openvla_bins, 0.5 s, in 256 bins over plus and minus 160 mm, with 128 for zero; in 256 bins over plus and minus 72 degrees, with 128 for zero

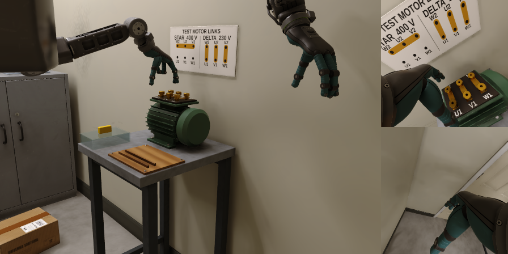R 286 -94 734, 0 95 30, 41 27 -87, 96, tips 15 -12 123, 21 106 124, 4 106 125, -13 107 122. L -102 -176 1214, 4 98 20, -73 16 -66, 96, tips 15 11 123, 24 -106 124, 6 -106 125, -10 -40 67. Base. Camera 370, 2 -97 -26

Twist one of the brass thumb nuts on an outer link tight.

128 128 128 128 128 128 255 128 128 128 128 128 128 128 128 128 128 128 128 120 126 119 130 114 125 149 128 106 129 128 148 128 128 147 128 128 128 128 128 128 128
